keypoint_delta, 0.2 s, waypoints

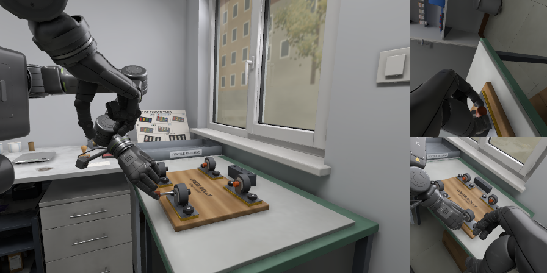R -177 50 388, -20 95 24, 64 -6 76, 37, tips 15 21 124, 24 72 125, 6 73 125, -10 40 66, -22 39 59. L -133 250 562, 52 80 28, -47 0 88, 6, tips 14 -30 124, 16 -58 125, 7 -45 63, -10 -43 56, -22 -42 51. Base. Camera 335, 0 15 99, 100 -2 0

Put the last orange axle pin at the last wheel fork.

R499499500504501503498501495t500500500i501499500m500499500r500500500l500500500 L496511502511497492504497502t501493499i501506498m500500501r499500499l501501501 B500500500
